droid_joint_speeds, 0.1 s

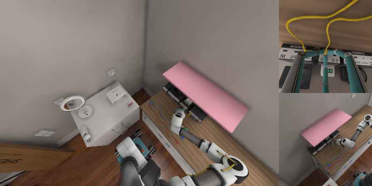R joints 101 28 -126 120 23 -72 50, 672 -24 802, 74 3 -67, 25 91 32, 9, tips 0 -9 199, 7 8 199, -11 7 200. Torso joints 254. Base. Camera 129 43 1759, 30 36 -88, 76 -65 0

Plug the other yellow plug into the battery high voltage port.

[0.00, 0.01, 0.00, -0.03, 0.00, 0.03, -0.02, 1.00, 0.000, 0.000, 0.000, 0.000, 0.000, 0.000, 0.000, 0.000, 0.000, 0.000, 0.000, 0.000, 0.00]
